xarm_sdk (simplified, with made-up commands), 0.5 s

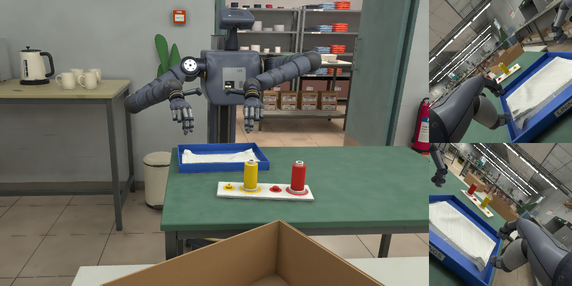R 587 -319 103, 42 3 -91, 91 6 42, 46, tips 15 17 125, 23 77 126, 7 77 126, -10 40 66, -21 39 59. L 610 -84 104, 40 -12 -91, -87 25 -42, 46, tips 15 -17 124, 24 -77 126, 6 -78 126, -10 -41 66, -21 -40 59. Base. Camera 1840 -517 465, -92 23 -31, 23 97 1
right.set_servo_cartesian([587.3, -318.7, 103.4, 155.1, 0.0, 93.7])
right.set_gripper_position(404)
right.move_thumb(15.0, 16.8, 124.7)
right.move_index(23.5, 77.4, 125.9)
right.move_middle(6.6, 77.3, 125.6)
right.move_ring(-9.6, 40.0, 65.7)
right.move_little(-21.5, 39.2, 59.4)
left.set_servo_cartesian([610.1, -84.0, 103.7, -155.1, 0.1, -106.2])
left.set_gripper_position(404)
left.move_thumb(14.7, -16.9, 124.5)
left.move_index(23.9, -77.3, 125.8)
left.move_middle(6.4, -77.7, 125.8)
left.move_ring(-9.7, -40.6, 66.1)
left.move_little(-21.0, -39.6, 59.5)
base.move(0.0, 0.0, 0.0)

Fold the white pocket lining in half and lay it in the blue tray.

right.set_servo_cartesian([554.5, -318.4, 157.4, 155.1, 0.0, 93.7])
right.set_gripper_position(754)
right.move_thumb(15.0, -3.2, 124.6)
right.move_index(23.4, 97.1, 125.8)
right.move_middle(6.6, 97.1, 125.5)
right.move_ring(-9.6, 40.4, 65.9)
right.move_little(-21.1, 39.1, 58.6)
left.set_servo_cartesian([576.4, -84.5, 157.2, -155.2, 0.1, -106.3])
left.set_gripper_position(750)
left.move_thumb(14.7, 3.0, 124.4)
left.move_index(23.9, -97.1, 125.7)
left.move_middle(6.4, -96.5, 125.7)
left.move_little(-20.7, -39.6, 59.6)
